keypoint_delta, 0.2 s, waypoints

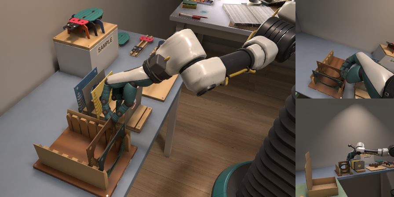R -67 413 412, -26 90 -35, -91 -11 40, 0, tips 16 41 123, 24 54 125, 6 54 124, -10 43 56, -22 42 51. Base. Camera 540, 3 65 76, 100 -4 0

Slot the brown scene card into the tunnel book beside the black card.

R500520500499500500499500500t501507498i499495498m499496498r500500501l500500500 B499500500
